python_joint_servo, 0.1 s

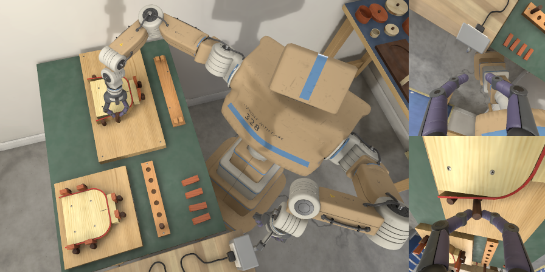R joints 116 87 -127 92 -63 5 -54, 341 -563 94, 26 9 -96, -84 52 -17, 12, tips 0 -15 145, 0 14 146. L joints 135 21 -107 101 -84 40 -105, 361 189 333, 0 0 -100, 0 -100 0, 32, tips 0 24 146, 0 -24 147. Torso joints 563. Base. Camera 604 61 1327, -33 -21 -92, -65 76 6
right.servo_j([2.022, 1.522, -2.216, 1.609, -1.096, 0.081, -0.937])
right.gripper.move(0.012)
right.move_thumb(0.000, -0.015, 0.145)
right.move_index(0.000, 0.014, 0.146)
left.servo_j([2.352, 0.375, -1.859, 1.758, -1.464, 0.701, -1.826])
left.gripper.move(0.032)
left.move_thumb(0.000, 0.024, 0.146)
left.move_index(0.000, -0.024, 0.147)
torso.move(0.563)
base.move(0.000, 0.000, 0.000)

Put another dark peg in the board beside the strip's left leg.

right.servo_j([2.020, 1.527, -2.217, 1.617, -1.093, 0.077, -0.935])
right.gripper.move(0.000)
right.move_thumb(0.000, 0.003, 0.137)
right.move_index(0.000, -0.012, 0.133)
left.move_thumb(0.000, 0.025, 0.147)
